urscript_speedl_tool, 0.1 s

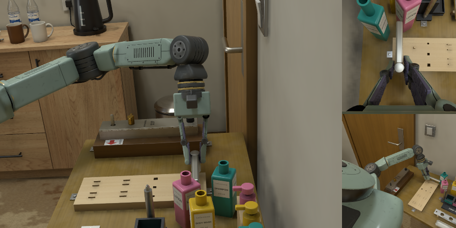R 16 532 931, -1 92 -40, -100 0 3, 22. Base. Camera 610, -3 41 91, 100 8 0

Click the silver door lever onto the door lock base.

speedl(in_tool([0.065, 0.004, -0.163, 0.00, 0.00, 0.00]), a=5)
rq_move(230)
set_base([0.000, 0.000, 0.00])
